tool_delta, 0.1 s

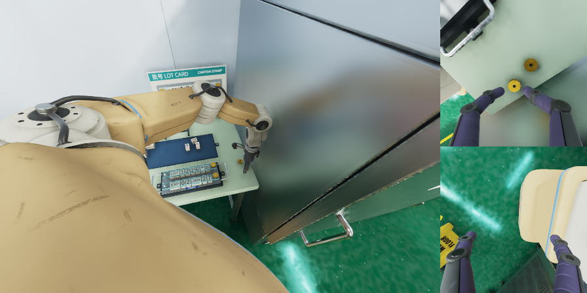R 209 923 -297, 0 100 0, -73 0 68, 126, tips 0 -74 146, 0 74 147. L 132 634 394, 0 100 0, 37 0 93, 31, tips 0 24 145, 0 -24 146. Base. Head 43 50. Camera 1519, 0 77 64, 100 0 0

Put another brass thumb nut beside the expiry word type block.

R500500500t500500500i500500500 L500500500500500500499t500499500i500500500
